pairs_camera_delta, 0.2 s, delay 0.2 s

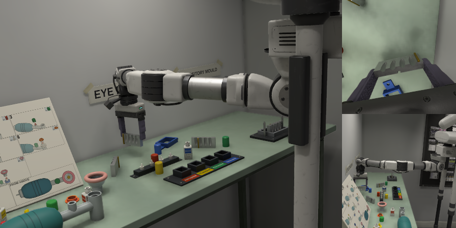R -142 77 1524, 9 97 23, -78 -8 63, 89. Base. Camera 485, -8 -97 -23

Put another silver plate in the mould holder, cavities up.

position x=+65 y=-58 z=-3 rotation rx=+0.6 ry=+9.4 rz=+2.2 grip=-11 | base forward=+0 left=+0 turn_left=+0.0
